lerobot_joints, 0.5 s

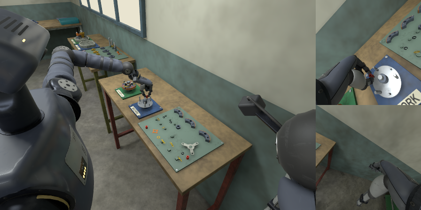R joints 100 60 -62 111 -101 98 -133, 505 -275 356, 0 0 -100, 100 0 0, 96, tips 15 -12 123, 21 106 124, 4 106 125, -13 107 122, -28 104 102. L joints 51 99 -71 99 87 -33 9, 447 561 67, 0 0 -100, -100 -7 0, 2, tips 15 -34 124, 16 -57 126, 6 -44 69, -10 -42 60, -22 -40 55. Torso joints 703. Base. Camera 234 -338 672, 24 77 -60, 95 -30 0
{"right_j1.pos": 99.9, "right_j2.pos": 60.1, "right_j3.pos": -62.5, "right_j4.pos": 111.1, "right_j5.pos": -101.0, "right_j6.pos": 98.0, "right_j7.pos": -132.9, "right_grip.pos": 100, "right_thumb_x.pos": 14.9, "right_thumb_y.pos": -12.0, "right_thumb_z.pos": 123.1, "right_index_x.pos": 21.1, "right_index_y.pos": 105.6, "right_index_z.pos": 124.2, "right_middle_x.pos": 3.9, "right_middle_y.pos": 106.3, "right_middle_z.pos": 125.3, "right_ring_x.pos": -12.5, "right_ring_y.pos": 106.7, "right_ring_z.pos": 121.6, "right_little_x.pos": -28.1, "right_little_y.pos": 104.3, "right_little_z.pos": 102.2, "left_j1.pos": 50.7, "left_j2.pos": 98.6, "left_j3.pos": -70.9, "left_j4.pos": 99.1, "left_j5.pos": 87.0, "left_j6.pos": -32.7, "left_j7.pos": 8.9, "left_grip.pos": 2, "left_thumb_x.pos": 15.3, "left_thumb_y.pos": -33.5, "left_thumb_z.pos": 124.0, "left_index_x.pos": 16.3, "left_index_y.pos": -57.0, "left_index_z.pos": 125.9, "left_middle_x.pos": 6.3, "left_middle_y.pos": -43.8, "left_middle_z.pos": 68.8, "left_ring_x.pos": -9.7, "left_ring_y.pos": -41.5, "left_ring_z.pos": 60.5, "left_little_x.pos": -21.6, "left_little_y.pos": -40.1, "left_little_z.pos": 55.3, "t1.pos": 703.2, "forward.pos": 0.0, "left.pos": 0.0, "turn_left.pos": 0.0}

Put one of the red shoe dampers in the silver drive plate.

{"right_j1.pos": 99.9, "right_j2.pos": 60.1, "right_j3.pos": -62.5, "right_j4.pos": 111.1, "right_j5.pos": -101.0, "right_j6.pos": 98.0, "right_j7.pos": -132.9, "right_grip.pos": 100, "right_thumb_x.pos": 14.9, "right_thumb_y.pos": -12.0, "right_thumb_z.pos": 123.1, "right_index_x.pos": 21.1, "right_index_y.pos": 105.6, "right_index_z.pos": 124.3, "right_middle_x.pos": 3.9, "right_middle_y.pos": 106.3, "right_middle_z.pos": 125.3, "right_ring_x.pos": -12.6, "right_ring_y.pos": 106.7, "right_ring_z.pos": 121.6, "right_little_x.pos": -28.2, "right_little_y.pos": 104.3, "right_little_z.pos": 102.2, "left_j1.pos": 49.9, "left_j2.pos": 97.9, "left_j3.pos": -71.7, "left_j4.pos": 98.5, "left_j5.pos": 86.3, "left_j6.pos": -31.0, "left_j7.pos": 9.3, "left_grip.pos": 0, "left_thumb_x.pos": 15.2, "left_thumb_y.pos": -37.5, "left_thumb_z.pos": 123.8, "left_index_x.pos": 16.1, "left_index_y.pos": -52.6, "left_index_z.pos": 124.5, "left_middle_x.pos": 6.2, "left_middle_y.pos": -43.7, "left_middle_z.pos": 69.1, "left_ring_x.pos": -9.8, "left_ring_y.pos": -41.6, "left_ring_z.pos": 60.2, "left_little_x.pos": -21.3, "left_little_y.pos": -40.1, "left_little_z.pos": 55.3, "t1.pos": 703.2, "forward.pos": 0.0, "left.pos": 0.0, "turn_left.pos": 0.0}
